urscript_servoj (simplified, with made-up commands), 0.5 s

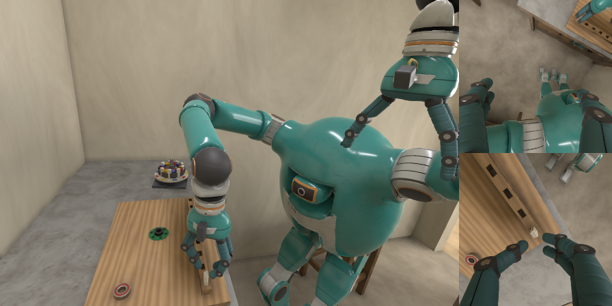R joints 130 37 -94 83 109 -78 -57, 522 19 887, -1 0 -100, -60 80 1, 21, tips 0 -20 146, 12 18 147, -12 19 147. L joints 156 85 -71 114 -39 115 -13, 301 219 1180, 0 0 -100, 0 -100 0, 126, tips 0 75 145, 12 -74 147, -12 -74 147. Torso joints 381. Base. Camera 736 333 1286, -59 -73 -34, -80 60 8
right: servoj([2.2714, 0.6373, -1.6346, 1.4436, 1.9002, -1.3667, -0.9893])
right: rq_move(212)
right: set_thumb([0.000, -0.020, 0.146])
right: set_index([0.012, 0.018, 0.147])
right: set_middle([-0.012, 0.019, 0.147])
left: servoj([2.7272, 1.4921, -1.2402, 1.9956, -0.6741, 2.0112, -0.2273])
left: rq_move(0)
left: set_thumb([0.000, 0.075, 0.145])
left: set_index([0.012, -0.074, 0.147])
left: set_middle([-0.012, -0.074, 0.147])
set_torso([0.381])
set_base([0.000, 0.000, 0.0000])

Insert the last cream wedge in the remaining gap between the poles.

right: servoj([2.2276, 0.6299, -1.6500, 1.4516, 1.8611, -1.3282, -0.9555])
right: rq_move(220)
right: set_thumb([0.000, -0.018, 0.145])
right: set_index([0.012, 0.016, 0.147])
right: set_middle([-0.012, 0.016, 0.147])
set_base([0.000, 0.000, -0.0002])
